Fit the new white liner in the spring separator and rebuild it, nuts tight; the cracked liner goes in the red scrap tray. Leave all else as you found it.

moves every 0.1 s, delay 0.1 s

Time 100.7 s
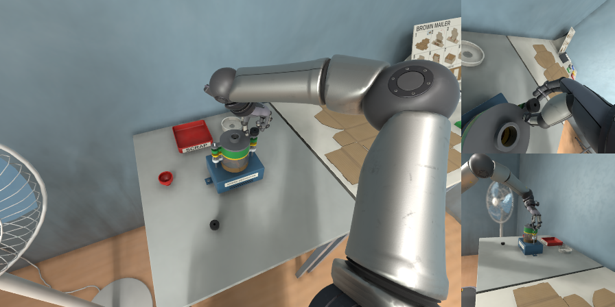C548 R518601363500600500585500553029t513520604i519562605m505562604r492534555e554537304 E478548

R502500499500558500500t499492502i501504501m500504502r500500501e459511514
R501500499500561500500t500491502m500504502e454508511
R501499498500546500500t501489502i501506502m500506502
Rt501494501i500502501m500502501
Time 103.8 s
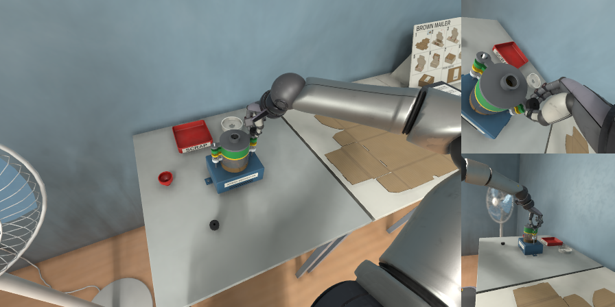C548 R518601362501600500455501589019t513523604i520554606m505555605r492535548e582545291 E478548

R500499499500448500500
R500499499500447500500
R500499499501447500500
R500500499501442500500
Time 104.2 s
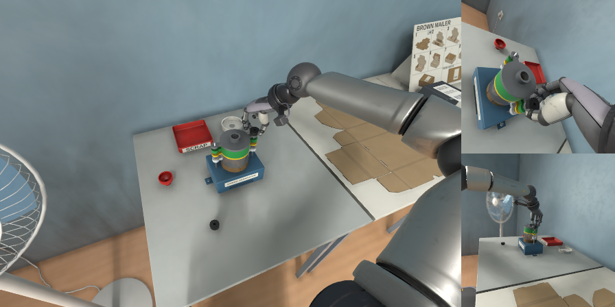C548 R518601362501600499414501551019t512523604i520554606m506555605r492536547e584552293 E478548

R500499499500434500500
R500499500500427500500
R499499500500422501500e438509541
R499499499500434501500
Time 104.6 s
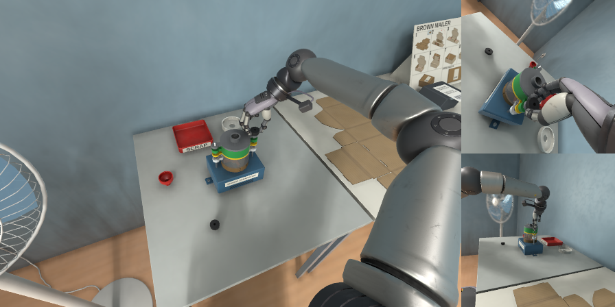C548 R518601363502600500402502482019t513523604i520555606m506555605r492536547e575554302 E478548

R499500499499456501500
hold
hold
hold
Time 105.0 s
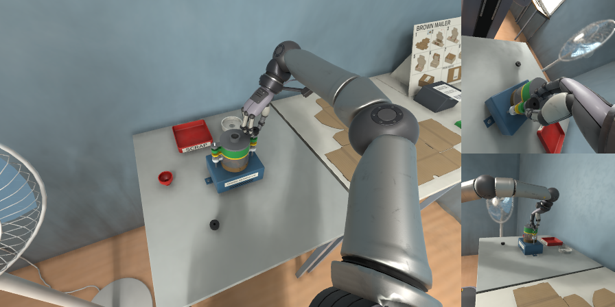C548 R518601363500600500421500438019t513523604i520554606m506555605r492536547e560556310 E478548

R499499499
Rt501514496i499491497m499493497
R499499499500503500500t500505499i500497499m500497499
R500499499501510500500t500499500i500501500m500501500
R500499499501531500500t500498500i499503500m501503500
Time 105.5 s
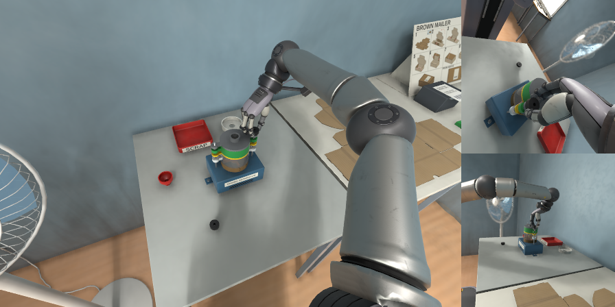C548 R518601362500600500422500438020t513522605i521554606m505555605r492536547e559556311 E478548

R500500499501552499500t500497500i499504500m500504500
R500499499500566500500t500496500i500504500m500504500
R500499498500570501500t500496500i500506500m500505500r500499504e553497463
R498498498501566502500i500504500m500503500r500498505
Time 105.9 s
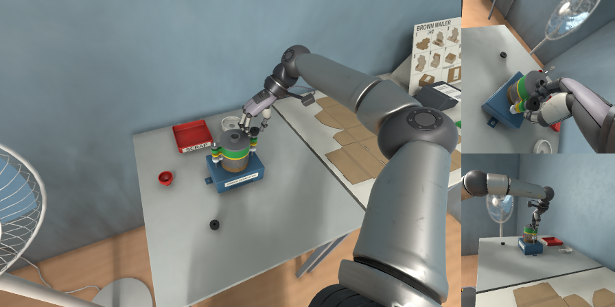C548 R518601363502600501402502478027t513519605i520559606m506559605r492536547e571554304 E478548

R497498498501560502500r500498506
R497498499501555502500r500499505
R497498499501553502500i500499500e513491483
R498499499501552502500
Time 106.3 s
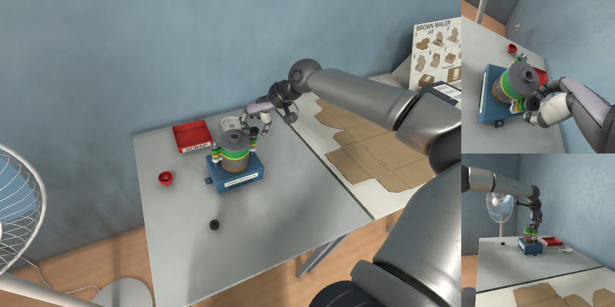C548 R518601363502600500415502553033t513516605i520563606m506562605r492533554e584552293 E478548

R499499499501552502500
R499498500501552501500
R499498500501553501500
R499498500501553501500e472468505
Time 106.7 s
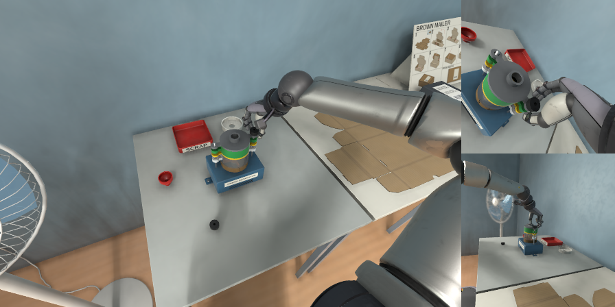C548 R518601362501600500451501587033t513516605i520562606m506562605r492534555e583547291 E478548

R499499500501554501500
R500499500501560500500
R500499500501567500500e444472518
R499498500501574500500
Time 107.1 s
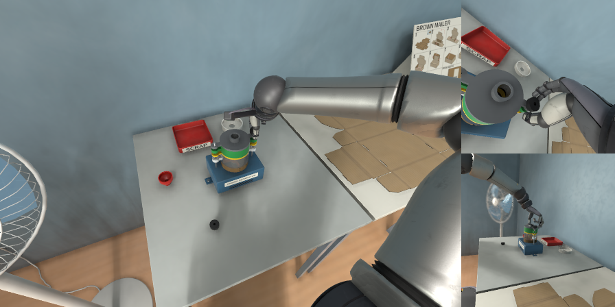C548 R518601362500600499509501600033t513516605i520562606m506562605r492534555e573536293 E478548

R498499500502577500500e433490524
R498499500501579500500
R498499499501579500500
R498499498501579500500e445520524
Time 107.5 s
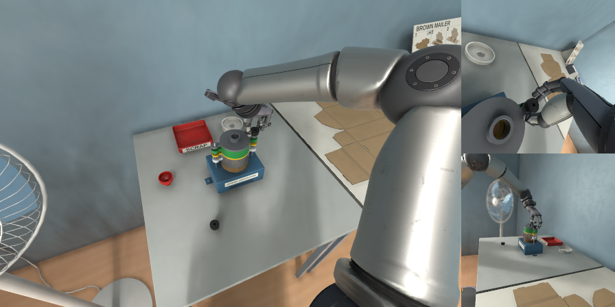C548 R519601363500600500580500560033t513516605i520562606m506562605r492534555e552531300 E478548

R498499498501574499500e450523520
R498499498500554499500
R498499498500530500500
hold
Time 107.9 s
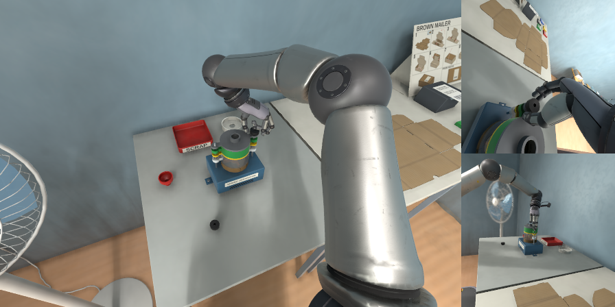C548 R518601363501600500599499483033t513516605i520562606m506562605r492534555e536537307 E478548

hold
hold
hold
Rt500505500i500494500m500495500
hold
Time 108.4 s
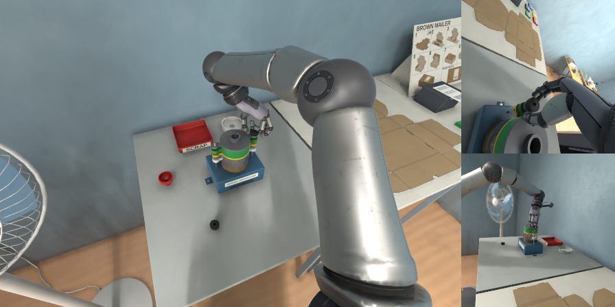C548 R518601362500600500596500473033t513516605i520562606m506562605r492534555e534538307 E478548

Rt500505500i500493500m500495500
Rt500505500i500493500m500495500
Rt499500500i500497500m500495500
Rt500503499i499496499m499498499
Rt501511497i499493498m499496498r500500499
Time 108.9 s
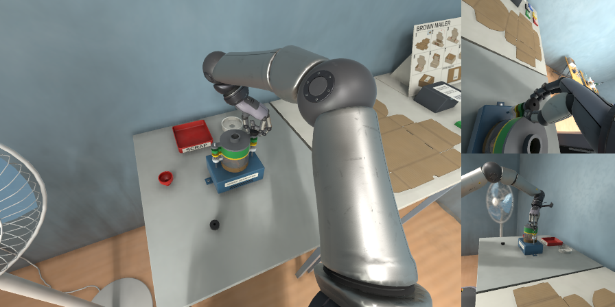C548 R518601362500600500596500473022t513520605i520555606m506556606r492534555e534538307 E478548

Rt502519494i498490496m499493496r500500497
R499499499500488500500t502521493i498489496m500492496
R499498499500467500500i498488496m500491497
R500498499500446500500t501519494r500500498
R500498499501434499500t501516496i499489497m500493498r500500498e538474478
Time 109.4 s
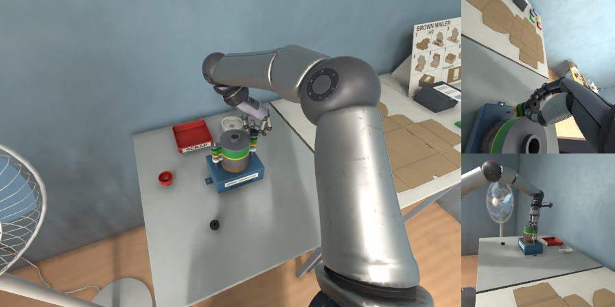C548 R518601362500600500599500484019t513523604i520554606m505555605r492534552e536536306 E478548

R500498499500429499500t501514496i499490497m500494498r500500498
R499498499500427500500t501517495m500493497r500500498e555487477
R499498499500427500500t502520494i498490497r500500498
R499498499500428500500t502521493m500492497r500501498e565507479
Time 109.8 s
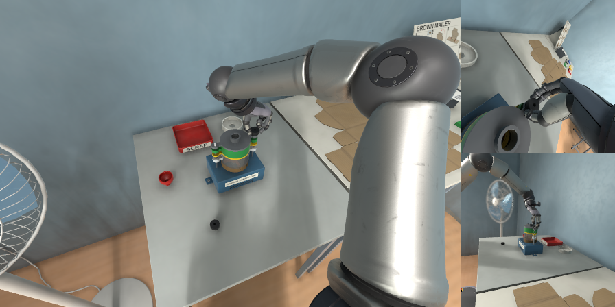C548 R518601363500600500583500556019t513522604i521553605m505554605r492534550e549529299 E478548

R499498498501433500500
R499498499501440500500i498489496m500493497r500501499
R499498499501446500500e548526487
R499498499501450499500
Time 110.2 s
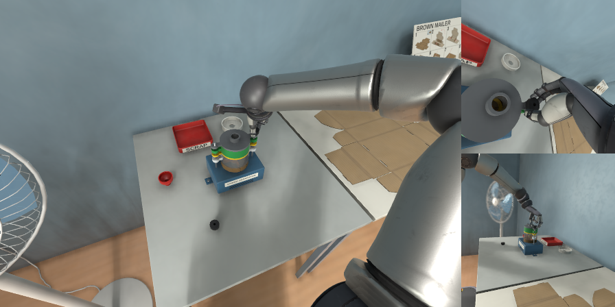C548 R518601362500600500514500599019t513523604i520554606m505555605r492535548e572534292 E478548

R499498499500451500500t501519494i498488496m500492497r500501499
R499498499500452500500t500513496i498491497m500494498
R500498499500452500500
R500498499501452500500
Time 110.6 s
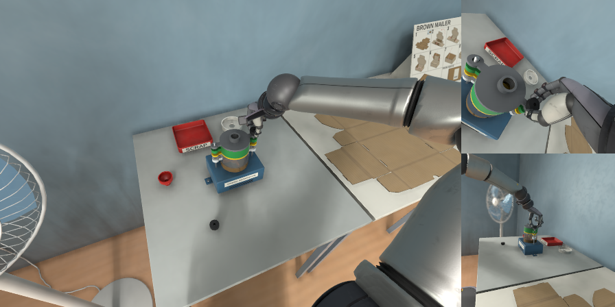C548 R518601362500600499466501594019t513523604i520554606m505555605r492536547e580540290 E478548

R500499499501451500500
R500498499501451500500
R500498499501450500500
R500498499501449500500t501515496i499490497
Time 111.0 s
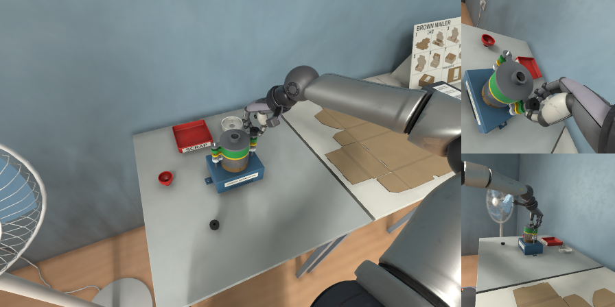C548 R518601362500600499423501564020t512522604i520554606m505555605r492536547e584549292 E478548

R500499499501444500500t501517496i499489497m500493497
R500499499500437500500t501518495i498488497m500492497
R499499499500431500500t501519494i498487496m500491496e453508537
R499499499500427500500
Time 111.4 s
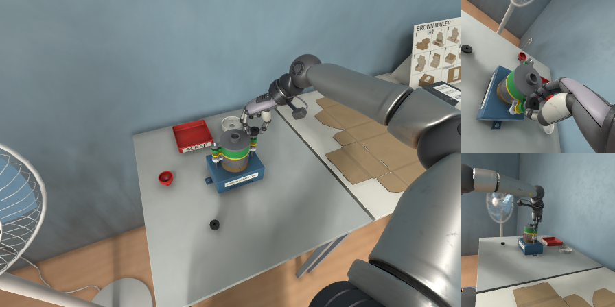C548 R518601363501600500401501510019t513524604i521555606m505556605r492536547e578553299 E478548

R498499499500438501500
R498499498500460501500
R499498498500480500500
hold
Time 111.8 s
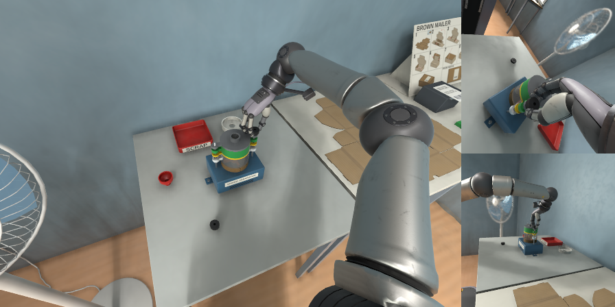C548 R518601362499600500418500443019t513523604i521554606m506555605r492536547e561555310 E478548

hold
R499499499t502513496i497490497m499494498r500501500
hold
R499499499500501500500t501510498i498493498m500495499
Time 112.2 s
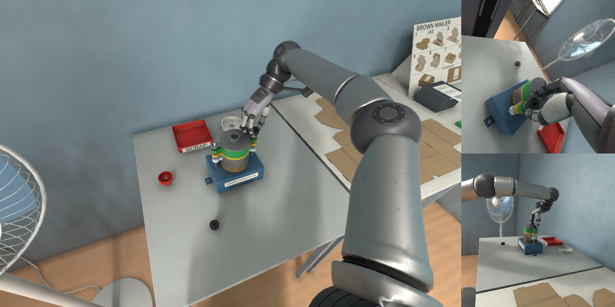C548 R518601362500600500420500439019t512523604i521554606m505555605r492536547e560555310 E478548

R499499499500504500500t500504499i500497499m501498499r500499500
R499499499500510500500t500499500i501501500m501501500r500499500
R500499500500530499500t500499500i501502500m500502500
R500499499500551499500t500498500i500504500m500504500
